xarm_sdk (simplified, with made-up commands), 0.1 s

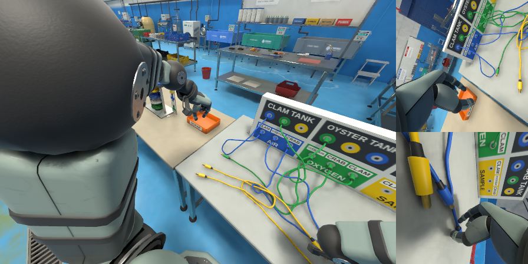R 392 -343 812, -22 -53 -82, 91 -42 3, 11, tips 13 22 104, 13 56 105, 5 36 62, -8 34 55. L 466 278 1080, 9 19 -98, -91 41 0, 11, tips 12 -23 105, 13 -56 105, 5 -36 62, -8 -34 55. Base. Head 35 41. Camera 123 48 1369, 61 43 -66, 57 -82 0
right.set_servo_cartesian([391.8, -343.4, 812.2, 177.9, 34.7, 63.8])
right.set_gripper_position(118)
right.move_thumb(12.6, 22.4, 104.1)
right.move_index(12.9, 56.1, 105.2)
right.move_middle(5.2, 36.4, 62.3)
right.move_ring(-8.4, 33.9, 55.3)
left.set_servo_cartesian([466.3, 278.3, 1079.8, -179.7, 11.9, -114.3])
left.set_gripper_position(113)
left.move_thumb(12.5, -22.8, 104.6)
left.move_index(12.8, -56.0, 105.1)
left.move_middle(5.1, -36.4, 62.5)
left.move_ring(-8.5, -34.0, 55.4)
base.move(0.0, 0.0, 0.0)
head.move(34.9, 41.4)

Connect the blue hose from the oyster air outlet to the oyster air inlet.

right.set_servo_cartesian([391.9, -343.3, 812.3, 177.9, 34.7, 63.8])
right.set_gripper_position(93)
right.move_thumb(12.7, 24.9, 104.1)
right.move_index(12.9, 53.6, 105.2)
right.move_middle(5.1, 36.5, 62.8)
right.move_ring(-8.4, 33.9, 55.4)
left.set_servo_cartesian([466.3, 278.4, 1080.0, -179.8, 11.9, -114.3])
left.move_thumb(12.7, -22.5, 104.5)
left.move_index(12.7, -55.7, 105.1)
left.move_middle(4.7, -36.2, 62.2)
left.move_ring(-8.5, -34.0, 54.9)
base.move(0.1, -0.1, 0.0)
